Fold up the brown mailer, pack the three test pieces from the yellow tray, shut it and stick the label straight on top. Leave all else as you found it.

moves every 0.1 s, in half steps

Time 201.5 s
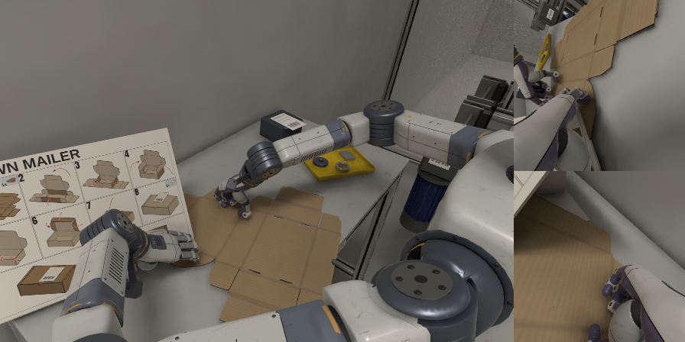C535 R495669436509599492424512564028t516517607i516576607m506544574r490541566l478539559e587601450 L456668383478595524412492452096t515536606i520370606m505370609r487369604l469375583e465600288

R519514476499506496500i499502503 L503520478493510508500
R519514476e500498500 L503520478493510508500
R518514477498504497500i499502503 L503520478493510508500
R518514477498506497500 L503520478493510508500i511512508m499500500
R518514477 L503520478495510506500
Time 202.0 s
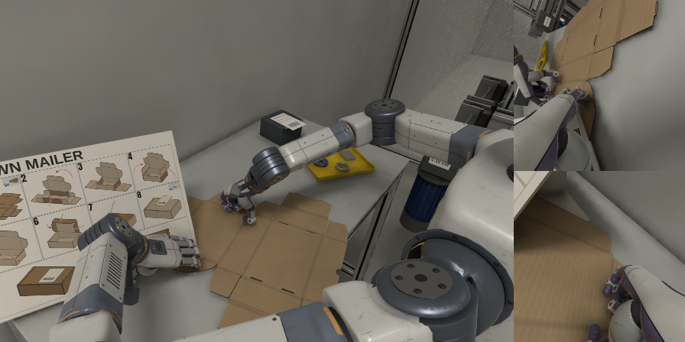C535 R499669430508599492427511567029t516517607i516577608m506544574r490541566l478539559e588600450 L457668379479595525410492456096t515536606i520370606m505370609r487369604l469375583e465599285

R514514482498504494500 L501520482i512512508
R509516488 L500520487493506508500m500499499
hold
hold
hold
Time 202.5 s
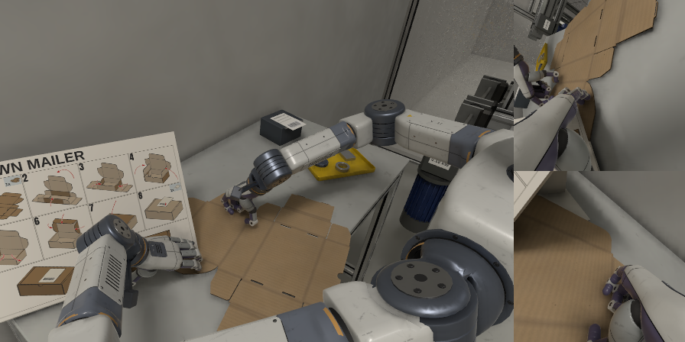C535 R500669429509599492428512569029t516517607i516577608m506544574r490541566l478539559e588600450 L457668378480595525410493457096t515536606i521370607m504370608r487369604l469375583e465599284

R502496496 Li512512507
R502476496
R502460499i500500501
R500458500
R500470500i500499498
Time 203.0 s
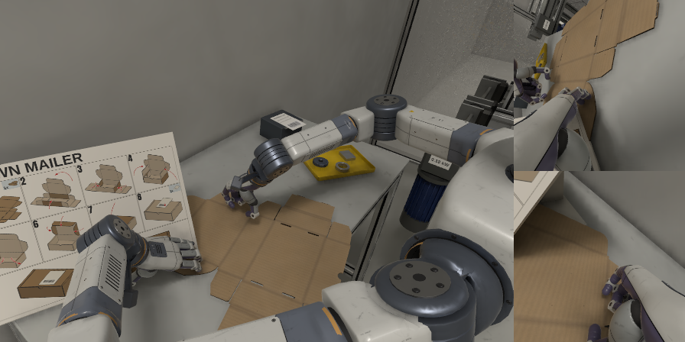C535 R500661428510599491428513568029t516517607i516578609m506544574r490541566l478539559e588597451 L457668378480595525410493458096t515536606i522370607m504370608r487369604l469375583e465599284

R499488498
Li509511506
hold
hold
hold
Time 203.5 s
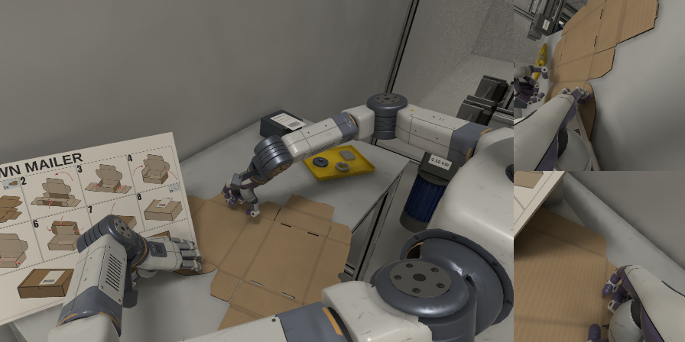C535 R500660428510599491428514568029t516517607i516577608m506544574r490541566l478539559e588596451 L457668378480595525410492458096t515536606i522370607m504370608r487369604l469375583e465599284

hold
R497502500 Li508511506
hold
hold
R471502512500486500500e492492496 Li508511507
R447502523500472500500
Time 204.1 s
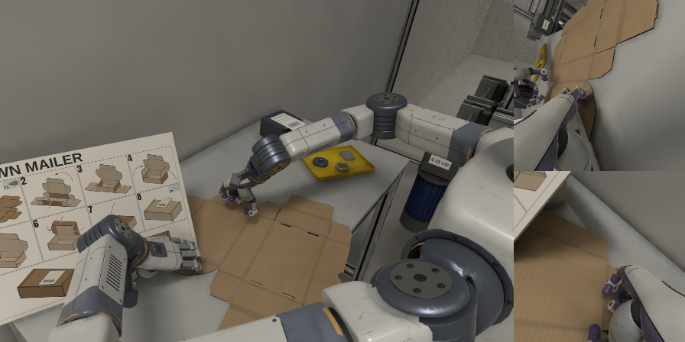C535 R497661430511599492424514564029t516517607i516577608m506544574r490541566l478539559e587596451 L457668378480595525410492458096t515536606i522371607m504370608r487369604l469375583e465599284

R433500531500464500500 Li507511507
R433502528500462500500
R433502528498462501500 Li507511507
R433502528498462501500
R435502529500462500500
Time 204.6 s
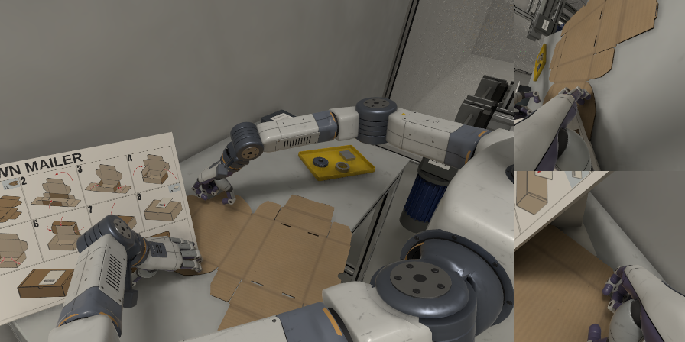C535 R481661437513599495408514536029t516517607i516577608m506544574r490541566l478539559e579597445 L457668378480595525410492458096t515536606i522370607m504370608r487369604l469375583e465599284

R433500528501462502500 Li507511507
R435500529501464502500
R435502529501466502500 Li506511507
R444510525500476500500
R453518518500488500500
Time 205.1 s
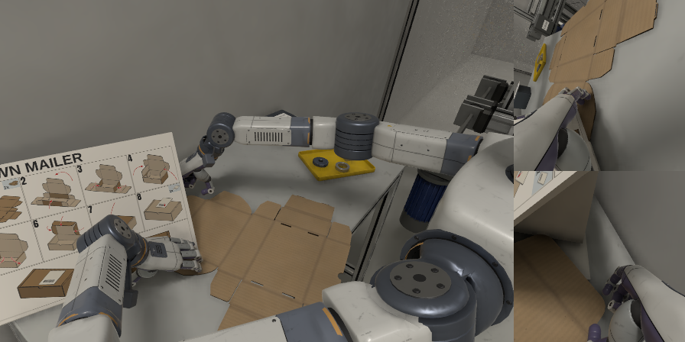C535 R466661444514599498402514511029t516517607i516577608m506544574r490541566l478539559e564600429 L457668378480595525409492458096t515536606i522370607m504370608r487369604l469375583e465599284

R468520511501496502500
R484518505501498502500e448490404
R495510504e467492437 Li506511507
hold
R500502503
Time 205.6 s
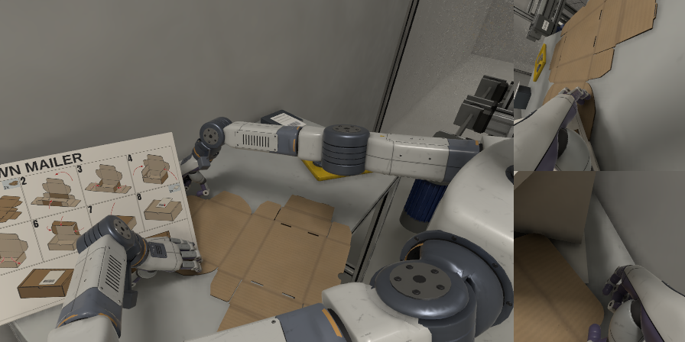C535 R464664445513599499401514509029t516517607i516577608m506544574r490541566l478539559e554599412 L457668378480595525409492458096t515536606i521370607m504370608r487369604l469375583e465599284

hold
hold
hold
hold
hold
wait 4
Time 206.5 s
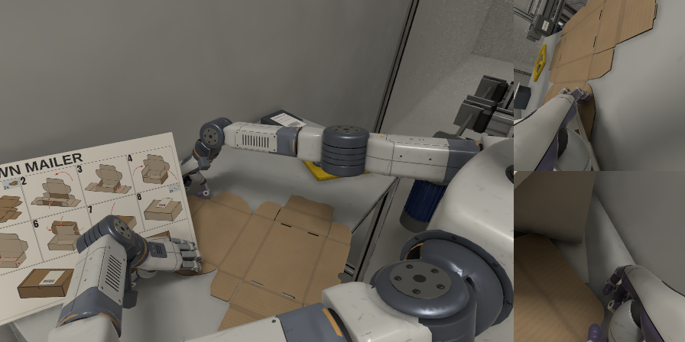C535 R464664445513599499401514509029t516517607i516577608m506544574r490541566l478539559e553598410 L457668378480595525409492458096t515536606i521370607m504370608r487369604l469375583e465599284

R495494504e526504551 L498502501500500500500
R504494499e552512596
R522504493e561512604
R521496492e548504574 Li502506504
R524498489 L498506497i501505503
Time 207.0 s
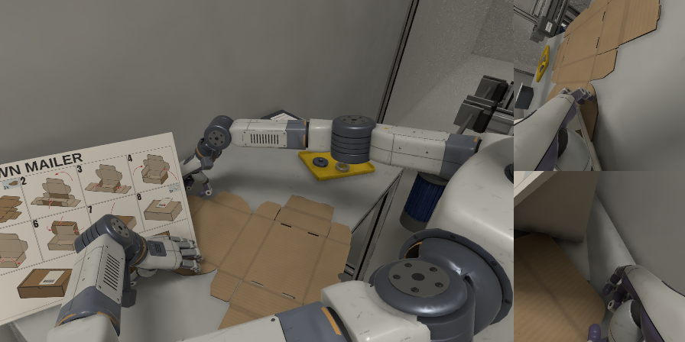C535 R466663444513599499401514510029t516517607i516577608m506544574r490541566l478539559e563600427 L458667379482595526409494458096t515536606i526375610m504369608r487369604l469375583e465599284

R525494486 Li501504502
R528492487 Li500503501
R521496494 Li500503501
R509498498499500498500 Li499503501
Li499502501
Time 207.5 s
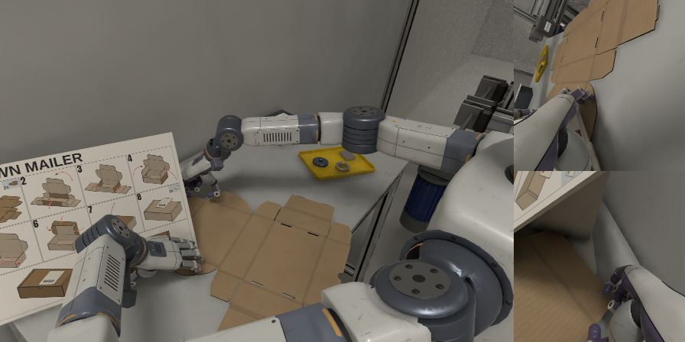C535 R472662442514599499401514510029t516517607i516577608m506544574r490541566l478539559e570599436 L457667378482595526409494458096t515536606i524374609m504369608r487369604l469375583e465599284

Li498501501
Li498500501
R502500503500502500500 L501504504i498501501 B500500501
R508500507 L502504509500502503500i498501501 B500500503
R512500513500502500500 L504504515 B500500506
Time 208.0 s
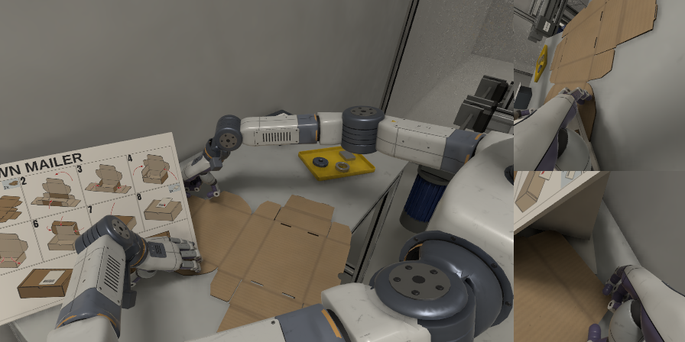C535 R471661441514599498402514510029t516517607i516577608m506544574r490541566l478539559e570599436 L457668378481595526409493459096t515536606i522372608m504369608r487369604l469375583e465600284

R514502519500504500500 L506504521498504501500i499500500 B500500509
R519502526500506500500 L509502528498504501500i499500500 B500500512
R525502529500506500500 L511502534500506503500 B500500515
R531500534500508500500 L513502538500506503500i499500500 B500500517
R533500537500508500500 L514502542501508502500 B500500519
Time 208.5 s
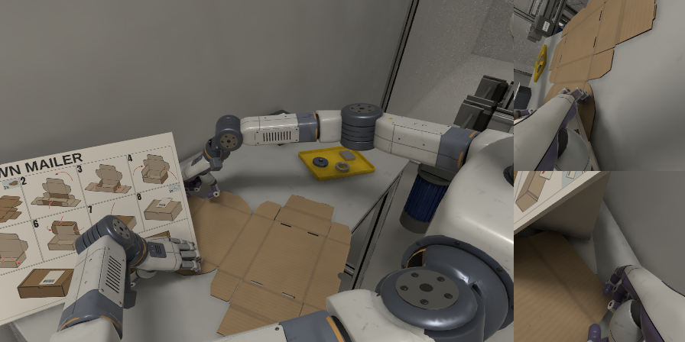C535 R471662441514599499401514510029t516517607i516577608m506544574r490541566l478539559e570599440 L457668378481595525409493459096t515536606i521371608m504369608r487369604l469375583e466601284

R536500541500510500500 L515502546500508500500 B500500520
R539502541500510500500 L516502548498510501500 B500500521
R540502543500510500500 L517502550498510501500e495502546 B500500522
R541502544500510500500 L517502550501510502500i501500500e495502546 B500500523
R541500544499510498500 L517502550501510502500e495502546 B500500523
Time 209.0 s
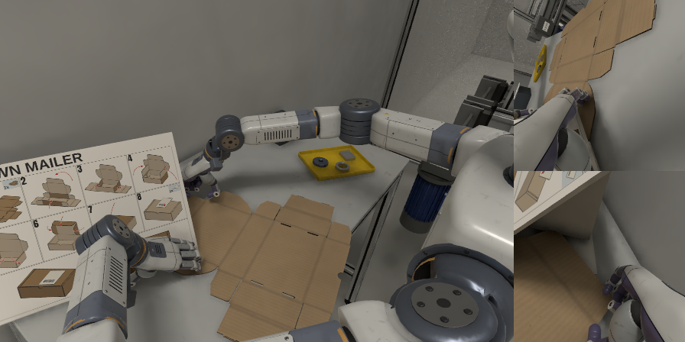C535 R471662441514599499401514510029t516517607i516577608m506544574r490541566l478539559e570598447 L457668378481595525409493459096t515536606i520370607m504369608r487369604l469375583e468603285

R539500545499508498500e539490531 L517500550498508501500 B500500522
R538500544500508500500 L518500547498508501500 B500500521
R536500541500508500500 L517502545500508500500 B500500520
R532500536500508500500 L516502541501508502500 B500500519
R530500533500508500500 L513502538500508500500 B500500517
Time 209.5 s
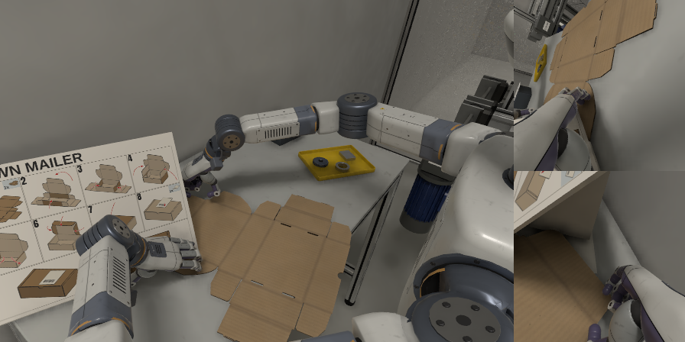C535 R471662442514599499401514510029t516517607i516577608m506544574r490541566l478539559e569597451 L457668378481595525409493458096t515536606i521370607m504369608r487369604l469375583e471604285

R526502528500508500500 L511502532498506501500i501500500 B500500514
R521500524 L509500526498506501500 B500500511
R516500518500504500500 L507500520 B500500509
R510500513 L504502515501502502500 B500500506
R505500506 L502502509 B500500503
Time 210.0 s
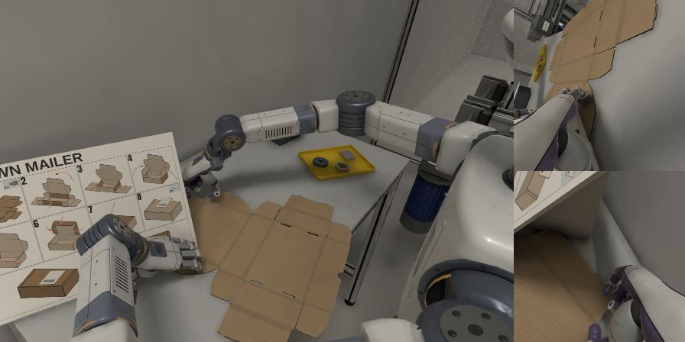C535 R472662442514599499401514510029t516517607i516577608m506544574r490541566l478539559e569597454 L457668379481595525409493459096t515536606i521370607m504369608r487369604l469375583e472605286

Li501501501
hold
hold
L500502500
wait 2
L500500500500500500500i500501500
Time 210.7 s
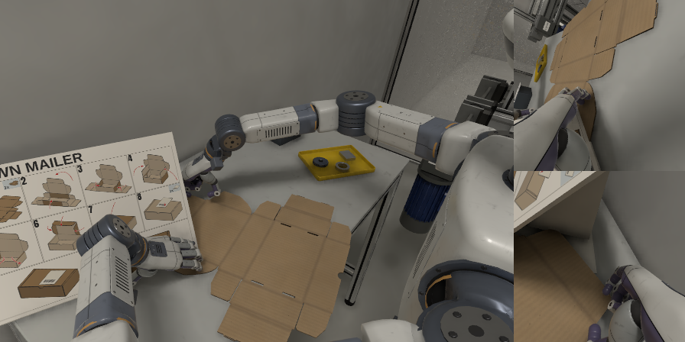C535 R472662442514599499401514510029t516517607i516577608m506544574r490541566l478539559e569597454 L457668379481595526409493459096t515536606i522370607m504369608r487369604l469375583e472605286

hold
hold
R485504506 Li499500500
R470508510
R461512512
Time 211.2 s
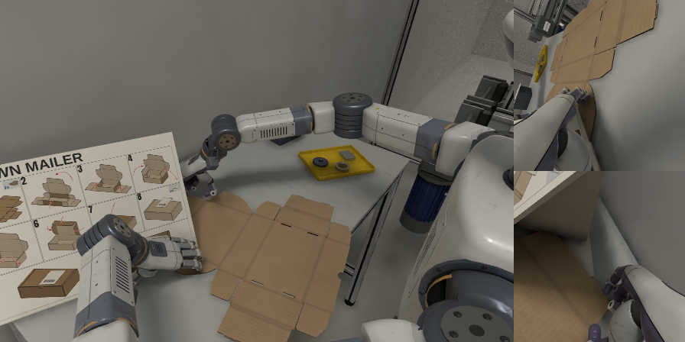C535 R468662443514599499401514510029t516517607i516577608m506544574r490541566l478539559e567598452 L458668379481595526409493459096t515536606i521371607m504369608r487369604l469375583e472605286

R462512513500498500500
R471514512
R482516506
R492520503 Li500500501
R497522502
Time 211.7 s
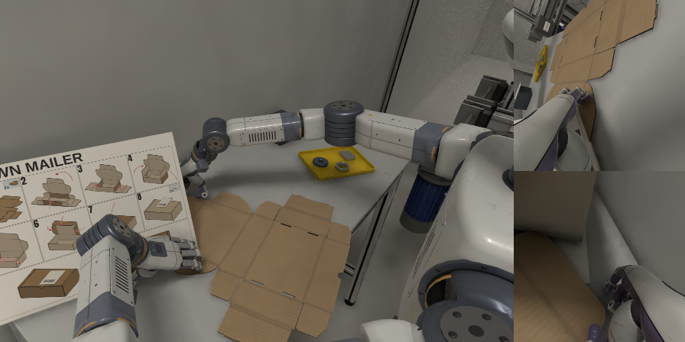C535 R463667445514599499401514509029t516517607i516577608m506544574r490541566l478539559e561601447 L457668379481595526409493459096t515536606i521370607m504369608r487369604l469375583e472605286

R500522500
R500520500
hold
hold
Li501500500
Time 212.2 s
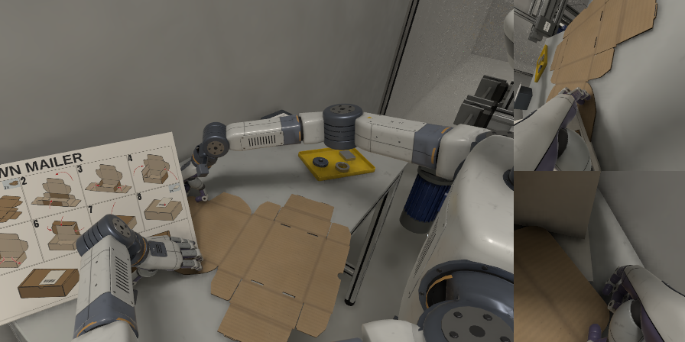C535 R463669445514599499401514509029t516517607i516577608m506544574r490541566l478539559e561602446 L457668379481595526409493459096t515536606i521370607m504369608r487369604l469375583e472605286

hold
hold
R499504498500500493500 L498506501
R498502494499500486500 L498510501
R497500490500500483500t500499500 L500514500i501501500
R499500488498500484500 L500514500
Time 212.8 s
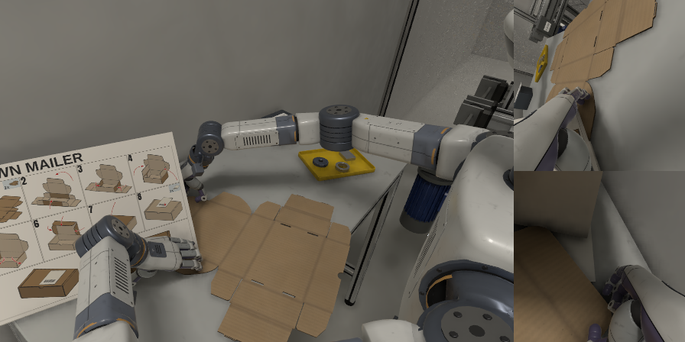C535 R463669444521598498403521509028t516517607i516577607m506544574r490541566l478539559e557602442 L457668379482595526409494458096t515536606i521369606m504369608r487369604l469375583e473605286

R506500491499500488500 L501512502
R512502493
R516502495 Li502503502
R516504495 Li502503503m500500501
R516504495 Li502503503
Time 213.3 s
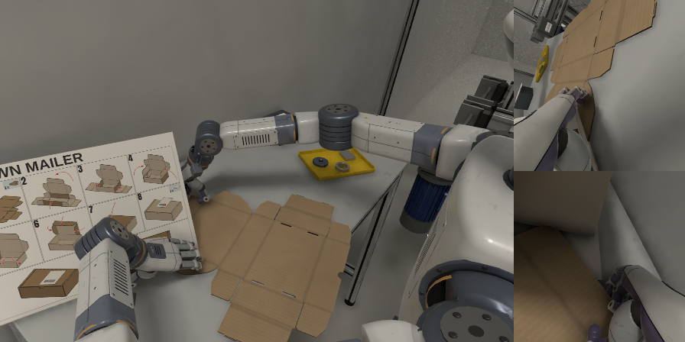C535 R465669442525597498404525509030t516517607i516578607m506544574r490541566l478539559e557601443 L457669379483595527409495458096t515536606i521369605m504369608r487369604l469375583e473606286

R518502494e516490518 Lm500501501
R515496494i500498500 Li502504503
R514488495
R509480496 Li501505504
R505476496i501496500
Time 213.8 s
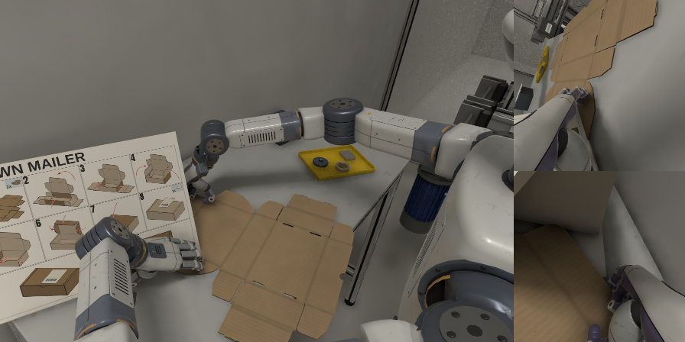C535 R469667441526597498404526509030t516517607i516579608m506544574r490541566l478539559e560599446 L458669379483595527409495459096t515536606i522368605m505368607r487369604l469375583e473606286

R506474495i501496499
R508476494i501495499 Li500506505m499503502
R508478494 Li499507505
R511478494i501494498
R512478493m499499500 Li498508505m498505503
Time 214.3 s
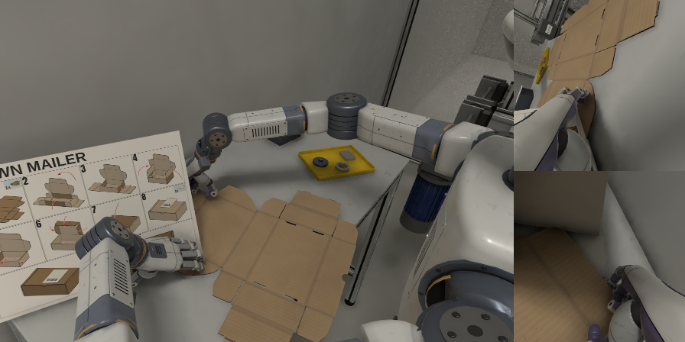C535 R471662440526596498404526510030t516517607i516579609m506544575r490541566l478539559e562596449 L458669379484595527409496460096t515536606i523368606m505367607r487369604l469375583e473606286

R516480491i501493498 Li498508505
R517484490 Li498509505m498506504
R519486488i501492497 Lm498507504
R519488488m500500499
R519490486 Li497508505m498508505
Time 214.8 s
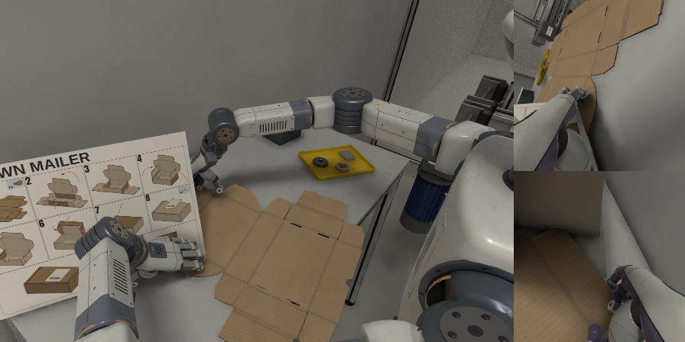C535 R475658439526597498404526510030t516517607i516579609m506543574r490541566l478539559e566594452 L458668379484595527408496460096t515536606i523369606m504367607r487369604l469375583e473606286

R522492486i502491496
R522494486 Li497509505m498508505
R522498486i502490496 Lm498509505
R521500484i502489495
Ri502488495m500501501 Li498508505m500509504r498501501
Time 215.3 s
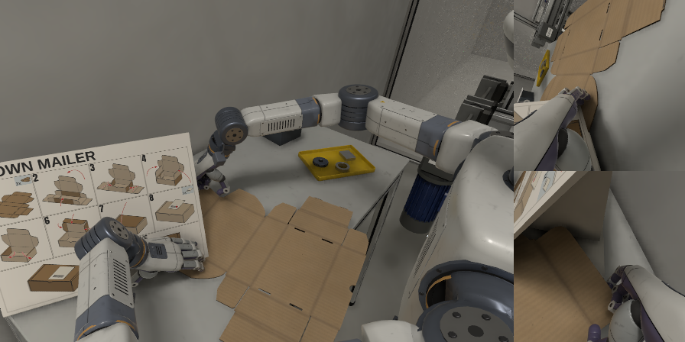C535 R479656437526597498404526510030t516517607i515580609m506543573r490541566l478539559e570593455 L459668379485595528408496461096t515536606i521371607m503370608r489368604l469375583e473606286

R508500491 Lr497501501
Ri502489495 Lr497502501
R499500496m501501503 Lr496502501
Li499507505m501504503r496502502
hold
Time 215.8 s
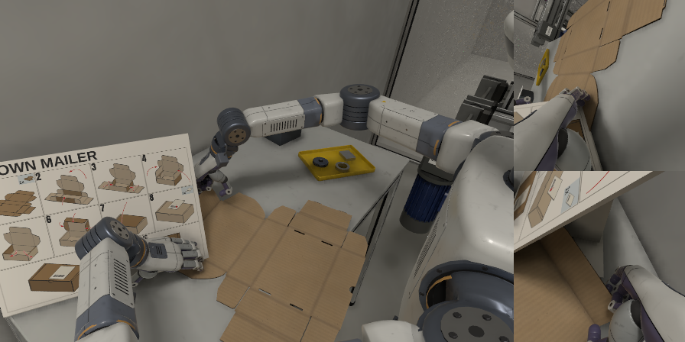C535 R481656436526596498404526510028t516517607i516575607m507543573r490541566l478539559e571593455 L458668379484595527408496460096t515536606i520371607m503372609r489368604l469375583e473606286

Rm500501503 Lm501503502r496502502
hold
Ri501493497m499501503 Li500506504m502502502r495503502
R502498496498500497500 L494514502m502502501
R506494495497504490500i501494497 L494518502m502501501
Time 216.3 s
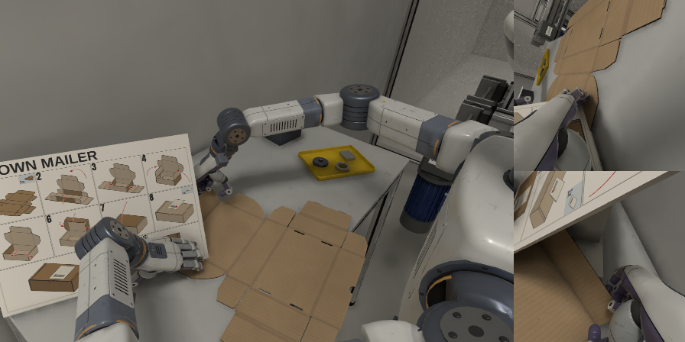C535 R481657436527596498404527510028t516517607i516575607m506543574r490541566l478539559e571593455 L458668379484595527408496460096t515536606i520371607m503372609r489368604l469375583e473606286

R509492496496506485500 L494520502i500506504r495503502
R511492494498506484500i501495497 Lm502501501r495503502
R512492496498506487500i501495498e488484494 Li501506504r495504503
R514492495498502491500i501496498 Lm503501500r495504503
R514490495498500494500i501496499 Lm503500500
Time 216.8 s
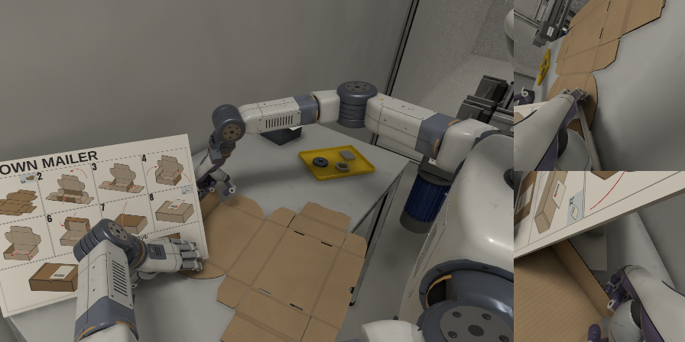C535 R484655434538592494409538514028t516517607i517575606m506544576r490541566l478539559e568590454 L458669379485595528408497460096t515536606i520370607m503371609r488368603l469375583e473606286

R514492495499500496500m500500499 Lr494505503
R512492493499500496500i501496499m500499498 Li502507504
R516496491i500497499 Lr494505504
R516498491 Li502507505m502500500r494506504
R516500491i500497500
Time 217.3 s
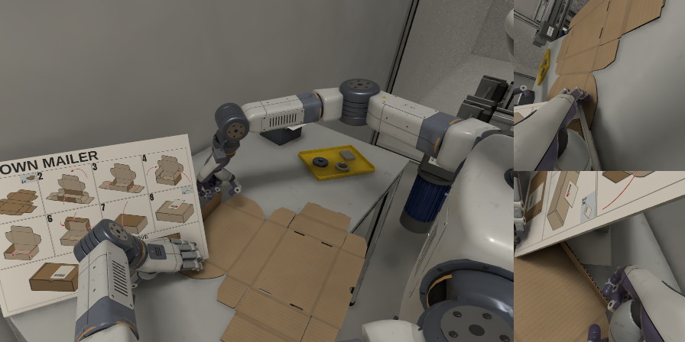C535 R488653432540591494410541514028t516517607i516576606m506543575r490541566l478539559e570590455 L458669379485595528408497460096t515536606i520370607m504371609r488368603l469375583e473606286

R511500494i500497500 Li503507505m501499500
Lr494506504
Ri500497500
Lr494507505
Ri500498500 Li504507505
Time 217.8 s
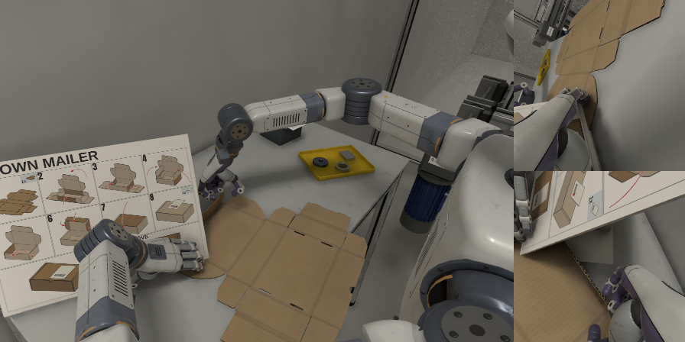C535 R490653432540591494410541514028t516517607i516576608m506543574r490541566l478539559e571589456 L458669379485595528408497460096t515536606i520370607m505370608r488368604l469375583e473606286

L494516502
Lm499500500
R497502502 L494514502i505507505
R491498504500500503500 L494508502
R483494508i500499499 L494500502r494508505
R478492511501500504500 L494492502
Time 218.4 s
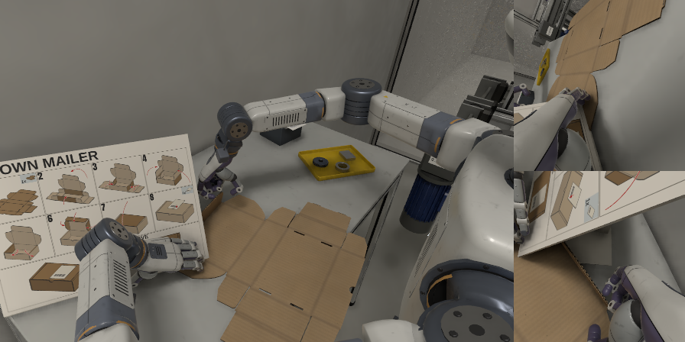C535 R488652432539592494409540514028t516517607i516576608m506543574r490541566l478539559e570589455 L458668379484595528408496460096t515536606i521371608m504370608r488369604l469375583e473606286

R478490511501500504500 L494490502i504506504
R483484508503500510500 L494494502
R491476504502500516500 Li500501500r496504503
R503466500504500525500i500499500 Li499498498r497503502
R506464498503500528500i500501501 Li498496497r498501501
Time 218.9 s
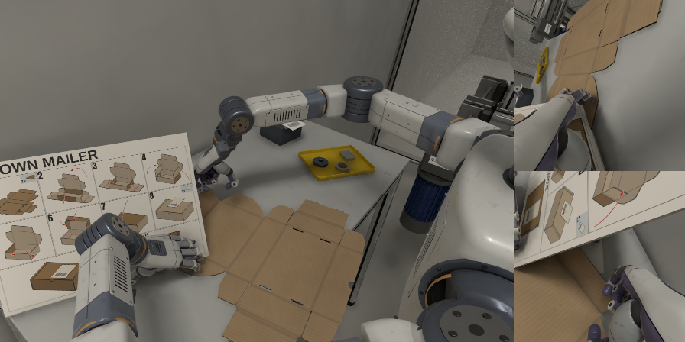C535 R485648434529596496406529515028t516517607i516575607m506543574r490541566l478539559e573588457 L458667379482595526409494459096t515536606i524376611m504370608r483373607l469375583e472605286

R506476498503500520500 Li497495497r499500500
Li498496498r499499500
Lr500498499
hold
Lr501498498
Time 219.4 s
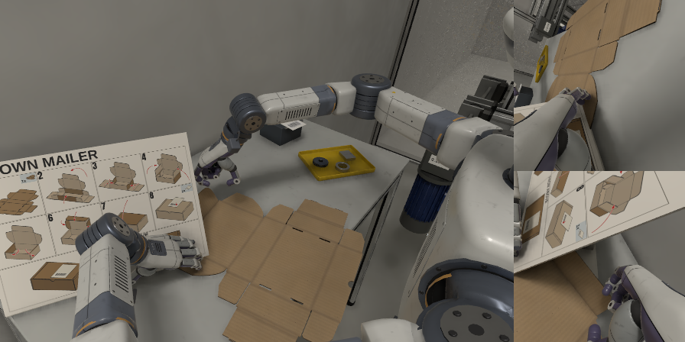C535 R485645434520598497403521515028t516517607i516576608m506543574r490541566l478539559e577587460 L457667379481595526409493459096t515536606i522370608m504370608r483372607l469375583e472605286

Lr501498498
Lr504498498
R503500500
hold
hold
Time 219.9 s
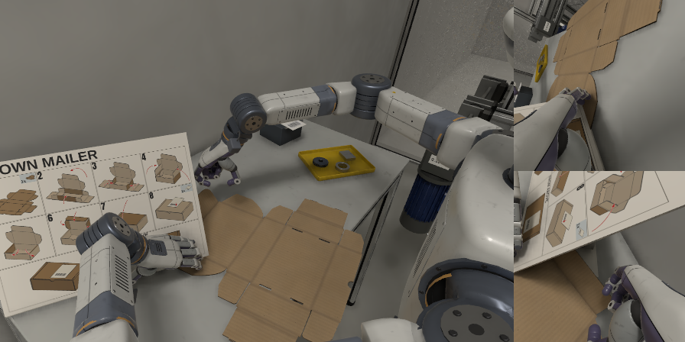C535 R486645434520598497403521515028t516517607i516576608m506543574r490541566l478539559e578587460 L457667379481595526409493459096t515536606i522370607m504370608r487369604l469375583e472605286

hold
hold
hold
hold
hold
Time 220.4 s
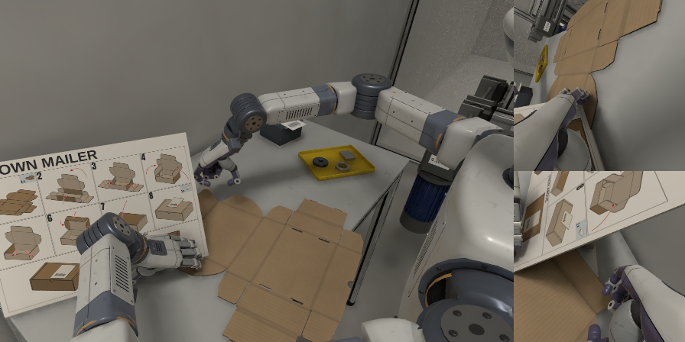C535 R486645434520598497403521515028t516517607i516576608m506543574r490541566l478539559e578587460 L457667379481595526409493459096t515536606i522370607m504370608r487369604l469375583e472605286

hold
hold
R502498503
R518490514e517490510
R535480529e540484520
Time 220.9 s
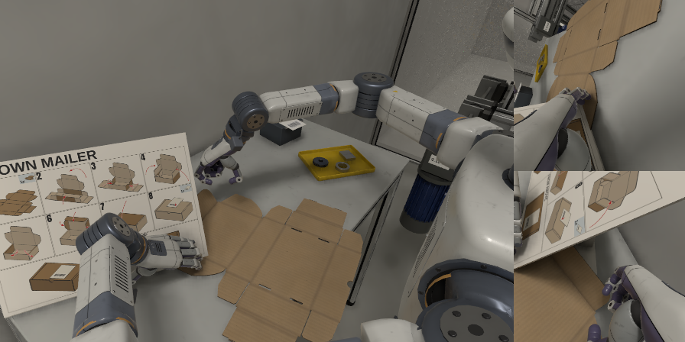C535 R488643435520598497403521515028t516517607i516576608m506543574r490541566l478539559e579587460 L457667379481595526409493459096t515536606i522370607m504370608r487369604l469375583e472605286

R547476539e551486524
R553476540e558490524
R564488535501508504500e572494526
R575498529503516510500
R582506526504520512500
